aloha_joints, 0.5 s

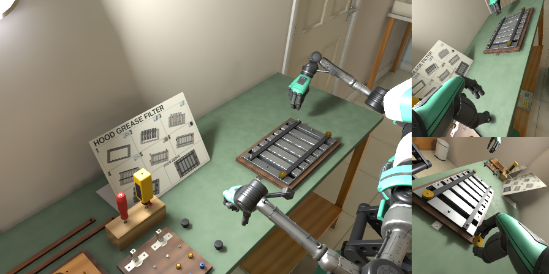R joints 64 54 -27 76 95 -100 -64, 541 -352 89, 1 -1 -100, 20 98 -1, 19, tips 13 27 125, 24 60 126, 6 62 125, -10 43 56, -22 41 51. L joints 85 88 -59 98 116 -78 -41, 470 402 154, 0 1 -100, -63 78 1, 37, tips 15 -21 125, 24 -73 125, 7 -73 125, -10 -40 66, -21 -40 59. Torso joints 193. Base. Camera 227 1054 991, 39 -68 -62, -87 -50 1
[1.488, 1.542, -1.028, 1.702, 2.017, -1.356, -0.722, 0.39, 0.015, -0.021, 0.125, 0.024, -0.073, 0.125, 0.007, -0.073, 0.125, -0.010, -0.040, 0.066, -0.021, -0.040, 0.059, 1.121, 0.945, -0.471, 1.327, 1.663, -1.742, -1.123, 0.20, 0.013, 0.027, 0.125, 0.024, 0.060, 0.126, 0.006, 0.062, 0.125, -0.010, 0.043, 0.056, -0.022, 0.041, 0.051, 0.193, 0.000, 0.000, 0.000]

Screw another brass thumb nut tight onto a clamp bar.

[1.489, 1.543, -1.028, 1.703, 2.017, -1.355, -0.721, 0.39, 0.015, -0.021, 0.125, 0.024, -0.073, 0.125, 0.007, -0.073, 0.125, -0.010, -0.040, 0.066, -0.021, -0.040, 0.059, 1.084, 0.896, -0.493, 1.425, 1.712, -1.809, -1.215, 0.04, 0.015, 0.040, 0.121, 0.023, 0.053, 0.124, 0.006, 0.057, 0.123, -0.010, 0.043, 0.056, -0.021, 0.041, 0.051, 0.193, 0.000, 0.000, 0.000]
